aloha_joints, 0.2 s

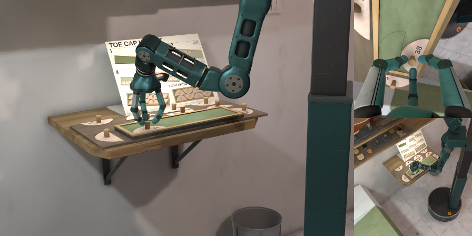R joints -11 6 113 -36 -98 -127, 433 4 57, 0 -1 -100, -60 80 -1, 28, tips 0 -22 153, 20 11 153, -19 11 152. Torso joints 770. Base. Camera -154 1396 459, 32 -91 -26, -95 -32 -3
[-0.199, 0.107, 1.977, -0.635, -1.707, -2.223, 0.19, 0.000, -0.022, 0.153, 0.020, 0.011, 0.153, -0.019, 0.011, 0.152, 0.770, 0.000, 0.000, 0.000]

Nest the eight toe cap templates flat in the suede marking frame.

[-0.163, 0.185, 1.943, -0.619, -1.722, -2.287, 0.19, 0.000, -0.023, 0.153, 0.019, 0.011, 0.152, -0.019, 0.011, 0.152, 0.770, 0.000, 0.000, 0.000]
